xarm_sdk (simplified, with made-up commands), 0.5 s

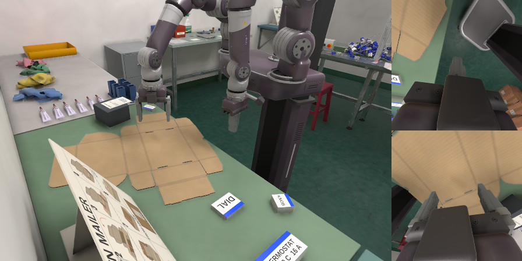R 497 15 108, 0 -1 -100, 94 -34 0, 94. L 232 155 84, -1 1 -100, -92 -40 0, 0. Base. Camera 679 837 545, -34 -79 -51, -92 38 2
right.set_servo_cartesian([496.7, 15.0, 107.8, -180.0, 0.5, 70.4])
right.set_gripper_position(850)
left.set_servo_cartesian([232.2, 154.7, 83.8, 180.0, 0.9, -66.4])
left.set_gripper_position(0)
base.move(0.0, 0.0, 0.0)

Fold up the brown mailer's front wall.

right.set_servo_cartesian([530.6, 12.8, 67.2, -180.4, 0.4, 86.8])
left.set_servo_cartesian([246.3, 87.7, 63.3, 183.6, 0.1, -86.1])
base.move(-0.1, 0.1, 0.0)
